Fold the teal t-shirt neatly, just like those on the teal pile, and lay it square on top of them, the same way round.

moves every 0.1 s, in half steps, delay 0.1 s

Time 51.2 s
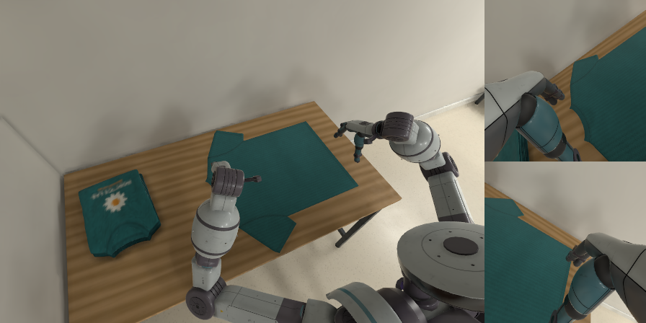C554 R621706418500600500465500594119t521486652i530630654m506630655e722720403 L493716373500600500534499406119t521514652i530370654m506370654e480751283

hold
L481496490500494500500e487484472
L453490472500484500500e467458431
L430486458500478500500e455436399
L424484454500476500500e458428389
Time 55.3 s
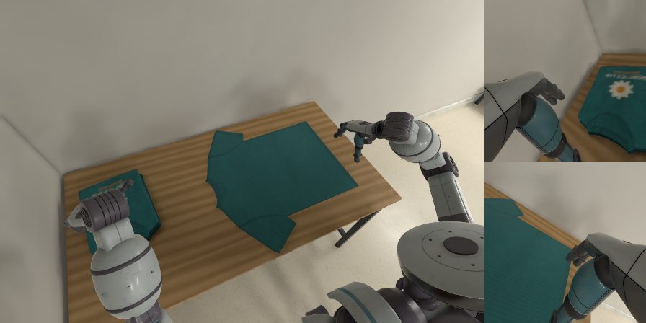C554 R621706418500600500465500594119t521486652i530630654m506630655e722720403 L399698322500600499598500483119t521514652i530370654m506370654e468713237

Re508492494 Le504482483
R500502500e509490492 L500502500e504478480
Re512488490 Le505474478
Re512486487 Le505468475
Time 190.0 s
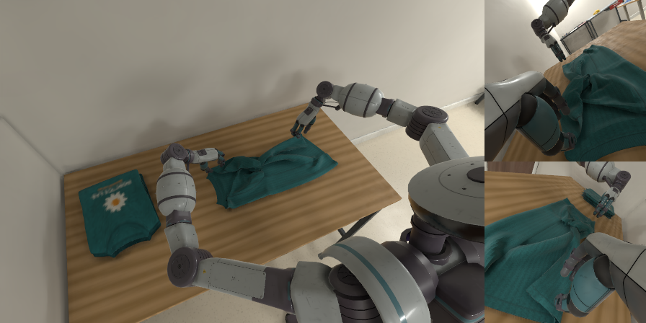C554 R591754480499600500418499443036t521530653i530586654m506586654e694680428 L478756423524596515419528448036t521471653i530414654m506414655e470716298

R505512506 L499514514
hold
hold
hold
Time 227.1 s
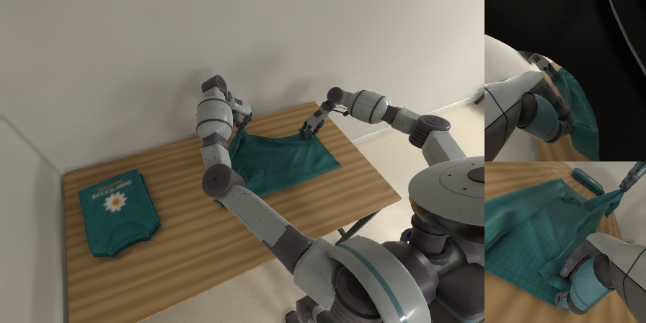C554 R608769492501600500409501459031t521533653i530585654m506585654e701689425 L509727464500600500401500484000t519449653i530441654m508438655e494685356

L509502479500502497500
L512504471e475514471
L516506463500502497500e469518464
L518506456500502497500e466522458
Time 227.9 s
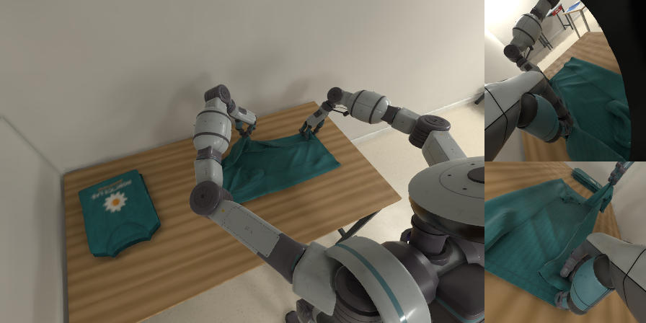C554 R608769492501600500409500459031t521533653i530585654m506585654e701689425 L514729451503600501401503487000t519449653i530441654m508438655e483693343

L521522451500504494500
L519524452500502494500
L519528452498504494500e481522456
L518530453498504494500
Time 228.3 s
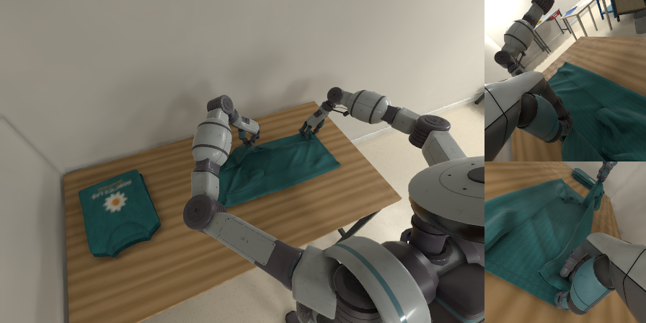C554 R608769492501600500409500459031t521533653i530585654m506585654e701689425 L519733440506600501401506489000t519449653i530441654m508438655e479699333

L518532456
L518536456499502496500
L517538459500504494500
L516540460500504494500
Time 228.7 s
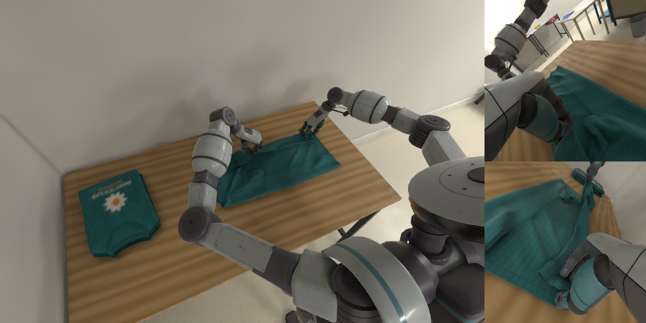C554 R608769492501600500409500459031t521533653i530585654m506585654e701689425 L522739431508600501401508491000t519449653i530441654m508438655e476704325

L514542461499504496500
L511542464499504496500
L512544468
L511542472500502497500e494516471
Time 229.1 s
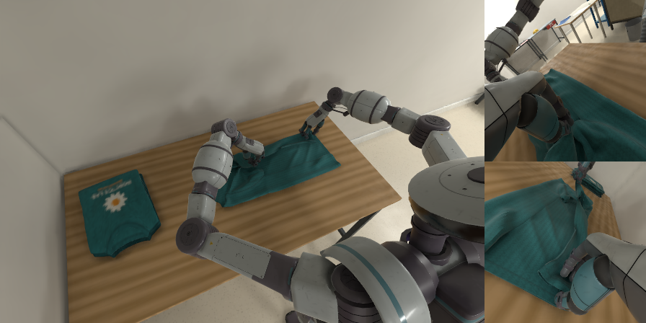C554 R608769492501600500409501459031t521533653i530585654m506585654e701689425 L526748423511599500401511494000t519449653i530441654m508438655e474709318

L509538477500502497500e495512475
L506532482500502497500
L505524488500502497500
L503516492500502497500
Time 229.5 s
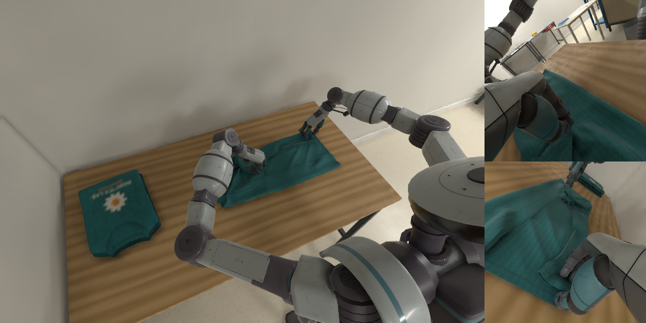C554 R608769492501600500409501459031t521533653i530585654m506585654e701689425 L527755418513599501401513496000t519449653i530441654m508439654e473712312

L502510496t503496499i500498500m498498499
hold
Lt503494498i500501499m498499499
Lt505479492i499513494m500506497
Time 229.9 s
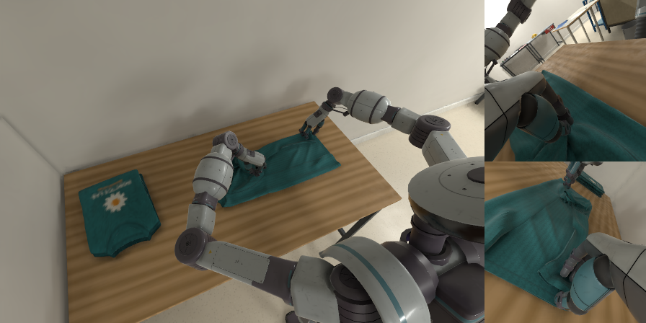C554 R608769492501600500409501459031t521533653i530585654m506585654e701689425 L528758416514599501401514496000t519449653i530437655m506437654e474714311

Lt505481493i499513494
Lt503489496i500507497m500504498
Lt503498499i501501499m500501500
Lt502501500i501499500m500499500
hold
L500500500
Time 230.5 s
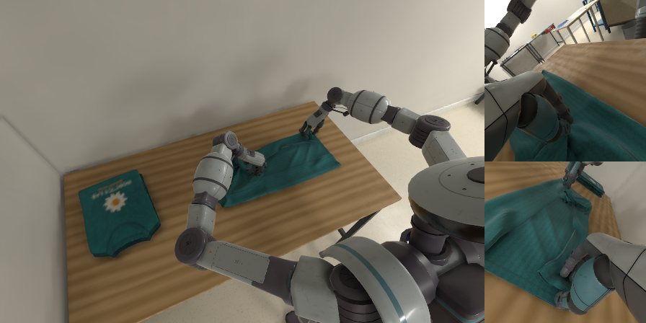C554 R608769492501600500409501459031t521533653i530585654m506585654e701689425 L528758416514599501401514496000t519449652i531436654m506436654e474714311

L495500497500502500500
L491502492500506500500m500501500
L487506488500508500500
L487510488498508501500
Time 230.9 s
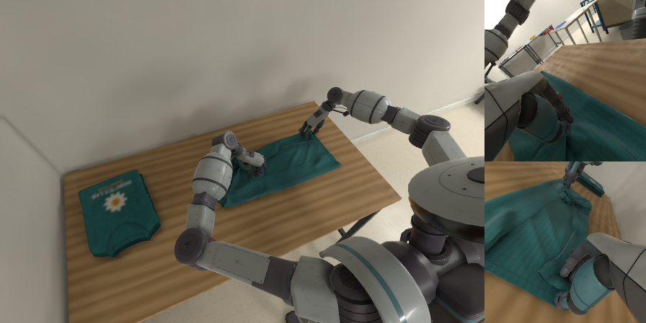C554 R608769492501600500409501459031t521533653i530585654m506585654e701689425 L527758415514599501401514499000t519449652i531436654m506436654e473713311

L487512490498508501500
L491514492500508500500
L493516495500508500500
L495512497
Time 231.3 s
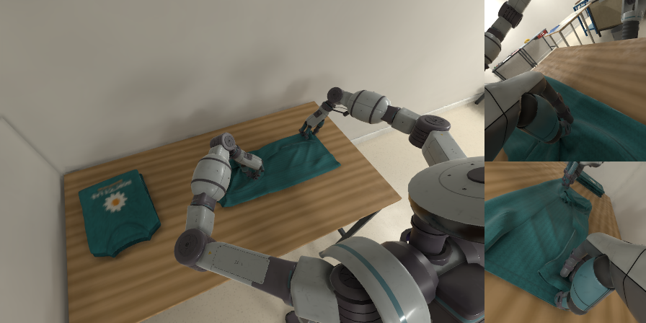C554 R608769492501600500409501459031t521533653i530585654m506585654e701689425 L524760413514599500401514505000t519449652i531436654m506436654e473714310

L497506500
hold
hold
hold
L500490500t502500500i500499500m500499500
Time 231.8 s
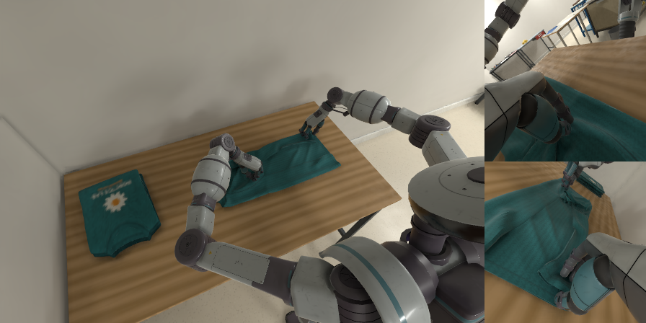C554 R608769492501600500409501459031t521533653i530585654m506585654e701689425 L524762413514599499401514506000t519449652i531436654m506436654e474714311

L503480500t501508500i500492501m500492500
L505466503t501518501i500484502m500483502
L512456505t501521501i500481501m500480501
L525446508498494501500i500484500m500485500e494478508
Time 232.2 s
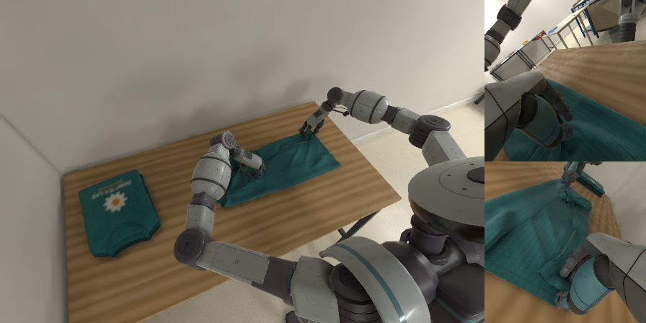C554 R608769492501600500409501459031t521533653i530585654m506585654e701689425 L525756413514599499401514506014t520460653i531425656m506425655e473713311

L542446509498486504500m500492499
L556452513500484506500
L567464517498484504500i499499499
L571472518500484503500t501500500i499501499
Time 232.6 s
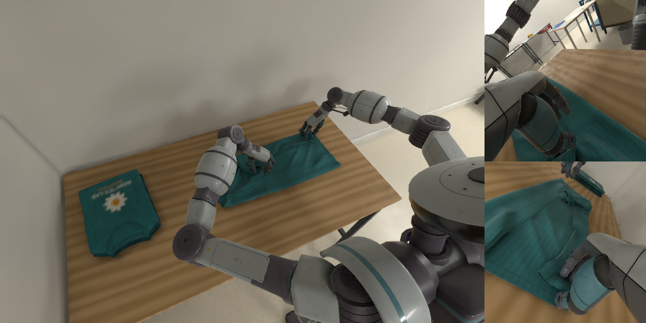C554 R608769492501600500409501459031t521533653i530585654m506585654e701689425 L534746415510599500401510497037t521471653i531413655m506414654e472709313

L574482521500482503500
L575490520500482503500e511500525
L575494520500484503500
L575496520501484504500
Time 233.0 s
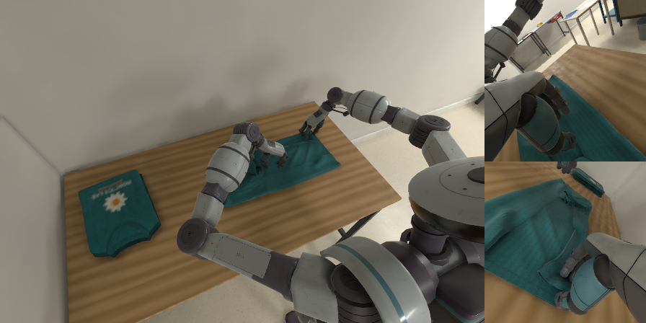C554 R608769492501600500409501459031t521533653i530585654m506585654e701689425 L548743419507600500401507485036t522471653i530414654m506414655e475710318

L577502519501484504500
L575504520501482504500
L577506519500484503500
L575508520500484503500
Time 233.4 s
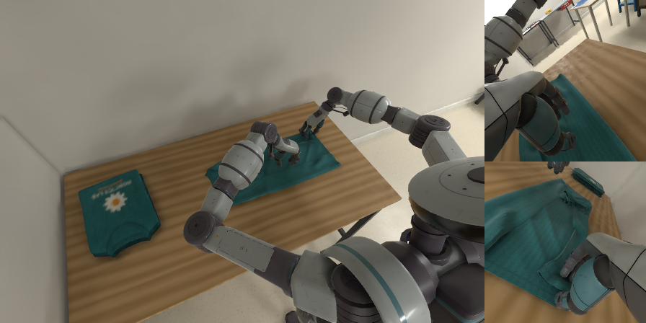C554 R608769492501600500409501459031t521533653i530585654m506585654e701689425 L564743423504600500404504473036t522471653i530414654m506414655e479711325

L575508520501484504500e527504538
L565510518501484504500e523502533
L553508515500488503500
L539508509501492502500
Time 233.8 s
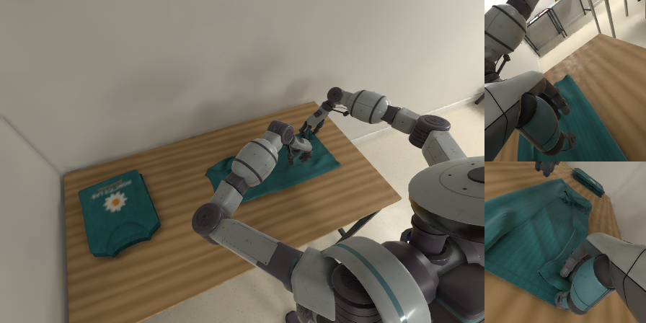C554 R608769492501600500409501459031t521533653i530585654m506585654e701688425 L578745426501600499407500463036t522471653i530414654m506414655e485712333

L528504508501494502500
hold
L504502502
hold
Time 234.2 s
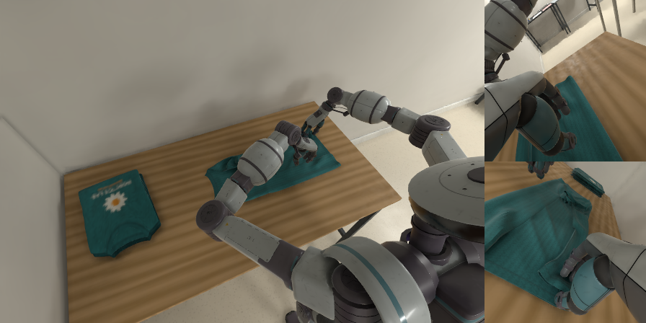C554 R608769492501600500409501459031t521533653i530585654m506585654e701689425 L583745427500600499409500460036t522471653i530414654m506414655e488713336

hold
R500492500500500500500
R497482500498500501500
R492466499
R485454495498502504500
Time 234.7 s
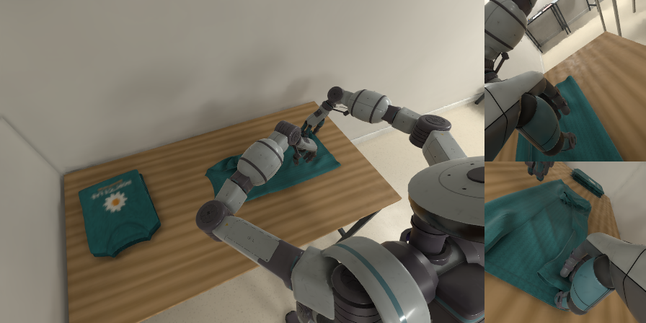C554 R608767492500600500409500459031t521533653i530585654m506585654e701688425 L583746428500600500408500460036t522471653i530414654m506414655e488713336

R472448489t500496500i500501500m500501500
R464456486498502504500
R471476491t500497500e493488504
R489494496
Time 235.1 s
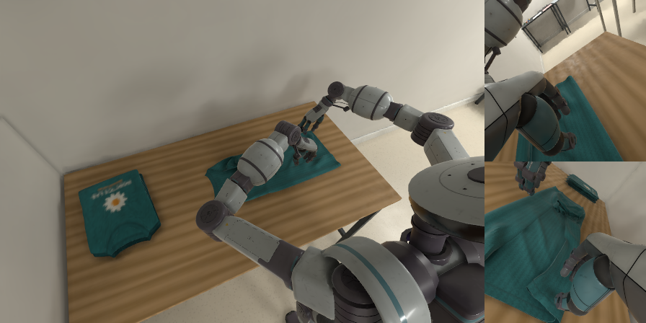C554 R602758490498600499408498460035t521531653i530586654m506586654e702685425 L583745427500600500408500460036t522471653i530414654m506414655e488713336

hold
hold
L495498497502498499500
L489496493503496497500
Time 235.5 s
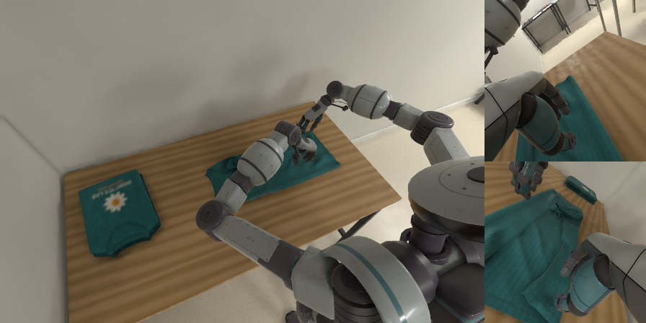C554 R601757489497600498408497461036t521530653i530586654m506586654e701684426 L583746428500600500408500460036t522471653i530414654m506414655e488713336

L481496490505492496500
L475496490506490495500
L467494486508486494500
L462494483511484491500
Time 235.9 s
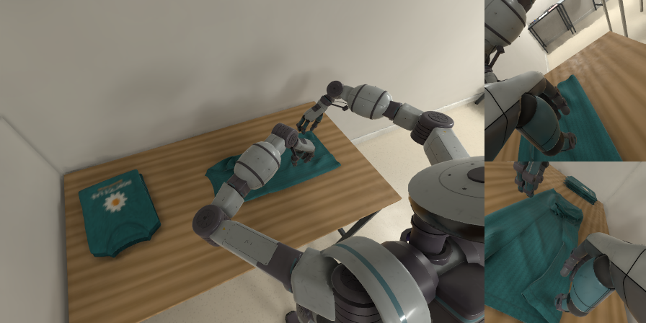C554 R601757489497600498408497461036t521530653i530586654m506586654e701684426 L580745426502600503411503455036t522471653i530414654m506414655e484714331

L455494478512480490500
L449494475512478490500
L448492476514478488500
L448494476514480488500
